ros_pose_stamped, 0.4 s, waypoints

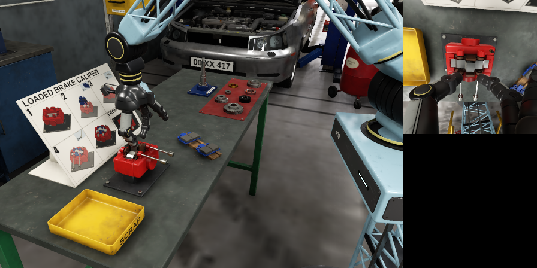R 743 -80 153, -2 -4 -100, -26 -96 4, 28, tips 0 -27 176, 30 121 160, 0 25 178, -30 122 159. Base. Camera 468 720 620, 9 -87 -48, -99 -11 2
pose: {position: {x: 0.7430, y: -0.0796, z: 0.1528}, orientation: {x: 0.991, y: -0.132, z: -0.007, w: 0.020}}
gripper: {position: 0.0283}
thumb: {thumb_x: 0.0000, thumb_y: -0.0269, thumb_z: 0.1756}
index: {index_x: 0.0303, index_y: 0.1212, index_z: 0.1602}
middle: {middle_x: 0.0000, middle_y: 0.0247, middle_z: 0.1781}
ring: {ring_x: -0.0303, ring_y: 0.1219, ring_z: 0.1592}
base: {forward: 0.0000, left: 0.0000, turn_left: 0.000}

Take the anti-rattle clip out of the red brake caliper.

pose: {position: {x: 0.7559, y: -0.0850, z: 0.1265}, orientation: {x: 0.991, y: -0.131, z: -0.002, w: 0.003}}
gripper: {position: 0.0286}
thumb: {thumb_x: 0.0000, thumb_y: -0.0272, thumb_z: 0.1755}
index: {index_x: 0.0303, index_y: 0.1236, index_z: 0.1576}
middle: {middle_x: 0.0000, middle_y: 0.0246, middle_z: 0.1780}
ring: {ring_x: -0.0303, ring_y: 0.1247, ring_z: 0.1574}
base: {forward: -0.0001, left: 0.0000, turn_left: 0.000}
